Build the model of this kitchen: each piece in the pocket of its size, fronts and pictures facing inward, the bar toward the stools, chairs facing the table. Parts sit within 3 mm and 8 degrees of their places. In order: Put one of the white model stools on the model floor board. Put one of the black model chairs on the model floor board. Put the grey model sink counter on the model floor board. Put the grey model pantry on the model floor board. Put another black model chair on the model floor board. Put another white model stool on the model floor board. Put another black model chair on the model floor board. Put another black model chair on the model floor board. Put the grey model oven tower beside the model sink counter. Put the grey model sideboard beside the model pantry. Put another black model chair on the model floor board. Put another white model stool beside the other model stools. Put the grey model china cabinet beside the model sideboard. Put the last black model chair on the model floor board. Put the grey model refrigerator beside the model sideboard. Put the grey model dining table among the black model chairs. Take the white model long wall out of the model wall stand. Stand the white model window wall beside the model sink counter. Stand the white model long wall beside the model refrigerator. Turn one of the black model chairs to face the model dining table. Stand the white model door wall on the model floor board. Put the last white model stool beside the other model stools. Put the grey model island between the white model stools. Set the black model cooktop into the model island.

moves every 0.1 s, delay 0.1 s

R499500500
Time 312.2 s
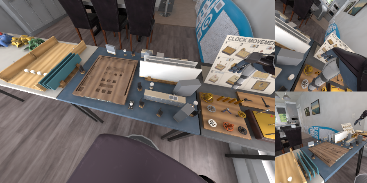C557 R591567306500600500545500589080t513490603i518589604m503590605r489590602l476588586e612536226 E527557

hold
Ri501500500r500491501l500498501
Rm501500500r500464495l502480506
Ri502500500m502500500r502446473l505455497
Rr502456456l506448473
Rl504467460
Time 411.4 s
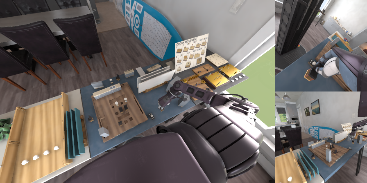C558 R541658310495600496421494440001t513532604i520545606m506546605r492534549l482534544e596586279 E475558

R455500488500468500500r500501499l500501499e470514533
R455500487499468500500e466514533
R455500487499468500500e461507537
R455500488500469500500e456499542
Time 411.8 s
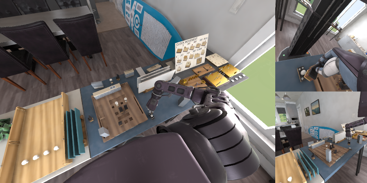C558 R522658305498600494458494410001t513532604i520545606m506546605r492535548l482535543e583592294 E475558

R456499488500469500500t501510497r500501499e451493543
R456500487500469500500e444491541
R456501486500468500500e437490535
R458502487500469500500e434491527
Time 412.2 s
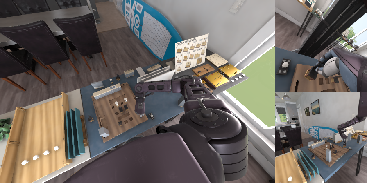C558 R504658300501600494503494400002t513531604i519545605m505545605r492536547l482535543e562590311 E475558

R461506488500471500500e434492518
R467510489500476500500e440495509
R478514492500484500500e456497503
R489514496500492500500e474499500
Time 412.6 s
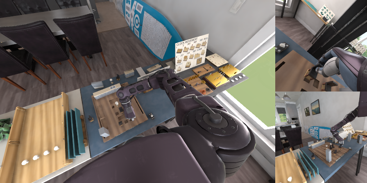C558 R489662295503600494541493409002t513531604i519545605m505545605r492536547l482535543e535587319 E475558

R496507498
hold
R500500499
hold
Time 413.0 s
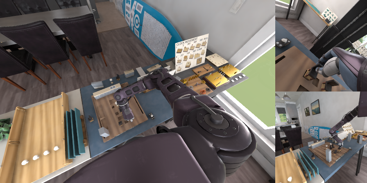C558 R487664295503600494545493411002t513531604i519545605m505545605r492536547l482535543e527587319 E475558

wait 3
R500500498
hold
hold
Rt500511496i499494498m499495498
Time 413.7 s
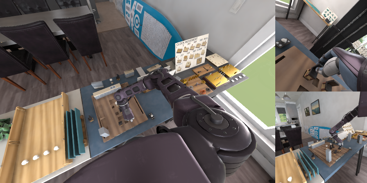C558 R487664295503600494544493411002t513531604i519545605m505545605r492536547l482535543e528587319 E475558

hold
hold
R500503500
R501506500499501501500e500500500
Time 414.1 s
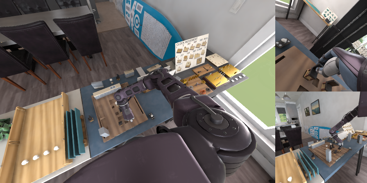C558 R487665295503600494544493411001t512531604i520545606m505546605r492536547l482535543e528587319 E475558

R501506499e498498501
R500504499e497497501
R499503498e496498501
R499503498e495498501
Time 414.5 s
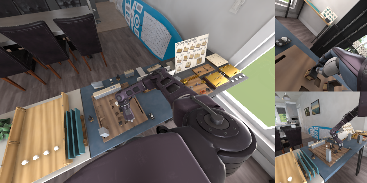C558 R488667295502600493544493410001t512531604i520545606m505546605r492536547l482535543e527587319 E475558

R499503499e497499500
Re499500499
hold
hold
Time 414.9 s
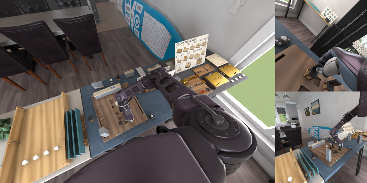C558 R488668295502600493544493410001t512531604i520545606m505546605r492536547l482535543e526586320 E475558

R501496499e499493504
R501491499e498487507
R500492500e498490505
R499496499
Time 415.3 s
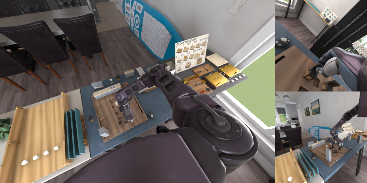C558 R488665295502600493544493410001t512531604i520545606m505546605r492536547l482535543e525583321 E475558

hold
hold
R499500500499502501500
R500501501497503502500
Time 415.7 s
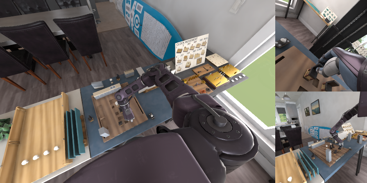C558 R488665295502600493543493410001t512531604i520545606m505546605r492536547l482535543e525582322 E475558

R500504500498502502500
R500505499
R499504499
R499503498
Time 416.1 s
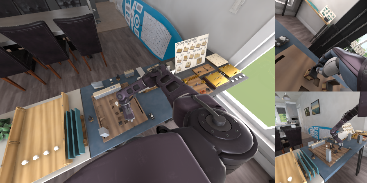C558 R488666295500600491541492409001t512531604i520545606m505546605r492536547l482535543e526584321 E475558

R499504498
R499504498
Rt502510497i499493497
hold
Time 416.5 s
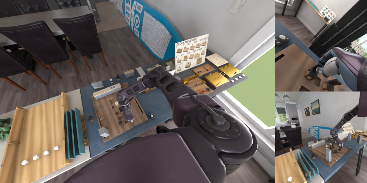C558 R488668294500600491541492409001t512531604i520545606m505546605r492536547l482535543e526585320 E475558

hold
R500501500t501506498i499497499m500497499
R500503500t500501500i499500500m500501500
Rt500498500i500503500m500502500
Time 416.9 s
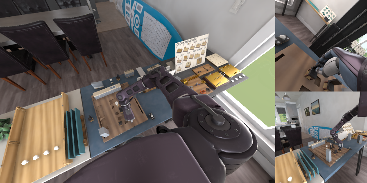C558 R488668295500600491541492409002t512531604i520545605m505546605r492536547l482535543e526585320 E475558

Rt500496500i500504500m500504500
Rt500496500i500505500m500504500
Ri500506500m500504500r500500501l500500501
Rt500499500m500503500r500498503l500500502
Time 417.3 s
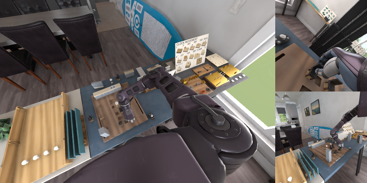C558 R488669295500600491541492409010t512527604i520550606m505550605r492536547l482535543e526585320 E475558

Rt500499500m500503500r500498505l500499502
R499492499t500487500i500513500m500514500r500499504l501498505
R499481498t500480500i500520500m500520500r500500502
R499469499r500500502l500500503e505477511
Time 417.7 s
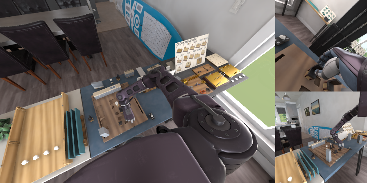C558 R488667295499600491541492409026t512520604i520559606m505559605r492534552l482533547e526585320 E475558

R500462499l500500502e503467514
R500464499r500500502e503470511
R500472499
R500483499r500500502
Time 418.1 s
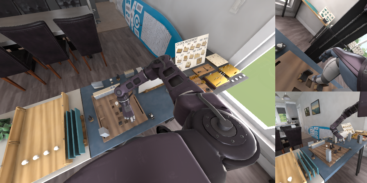C558 R488652295499600491541492409053t512507604i520572605m505572605r492534554l482533550e528574325 E475558

R499493499
hold
R499500499
hold
hold
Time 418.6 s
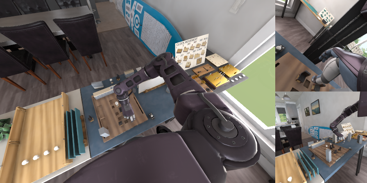C558 R488649295500600491541492409053t512506604i520573605m505572605r492534555l482533550e529571326 E475558

R498500497499501501500
R495500495498503501500
R492500493497505502500e505511497
R489500491495506504500e508515496
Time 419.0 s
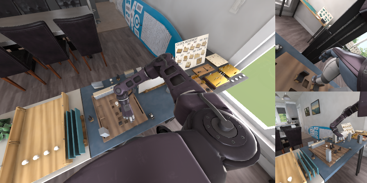C558 R486649293498599489539490408053t512506604i520573605m505572605r492534555l482533550e529572326 E475558

R487500489494508505500e511518494
R486500489493511505500e512521492
R486499490492513505500e515523490
R486499492492515505500e518525488
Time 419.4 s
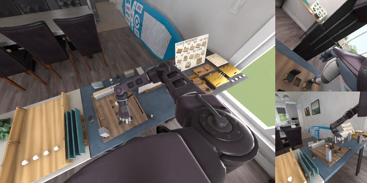C558 R481649289489597480527484405053t512506604i520573605m505572605r492534555l482533550e533579323 E475558

R487498495491517505500e520526486
R490499500490519505500e523527483
R493500504490521504500e526527480
R499501509490523503500e528525478
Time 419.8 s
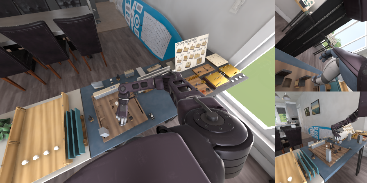C558 R475648288477593471504472404053t512506604i520573605m505572605r492534555l482533550e542590317 E475558

R505502514490524502500e531524475
R513505519490525500500e533521472
R522508523491527498500e535518469
R531510526491528497500e537513468
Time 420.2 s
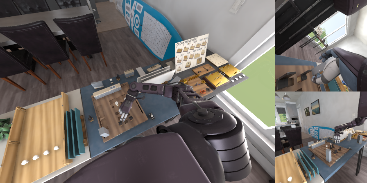C558 R479650295465588469471458414053t512506604i520573605m505572605r492534555l482533550e554600307 E475558

R540512527492528495500e538509467
R549512528493528494500e538505467
R558511527494528492500e538499466
R565509525495527490500e537494468
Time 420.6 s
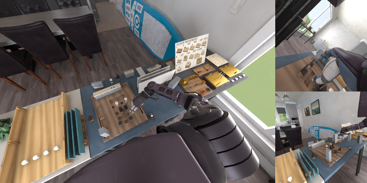C558 R497654307459588474436453440053t512506604i520573605m505572605r492534555l482533550e569604293 E475558

R571507523496526489500e535490469
R574503521497524489500e533487472
R576498519498522488500e531483474
R574494516499521488500e528480478
